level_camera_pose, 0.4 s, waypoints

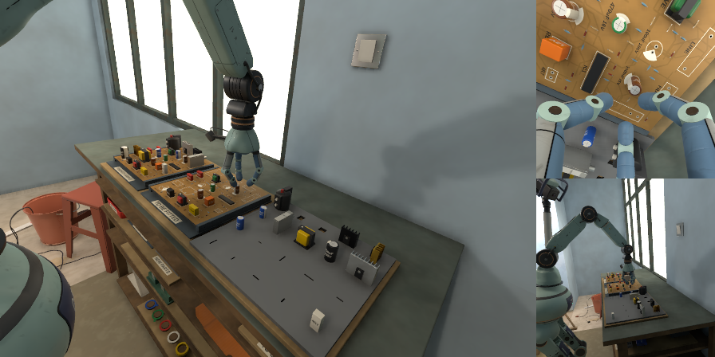R -47 312 647, 2 100 0, 69 -2 72, 32, tips 0 -24 146, 21 12 147, -21 12 146. Base. Camera 1197, 4 42 91, 100 -9 0
R488578412502600500569498572032t500500500i500500500m500500500 B500500500

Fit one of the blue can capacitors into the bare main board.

R502578396500600500569500573032t500501500
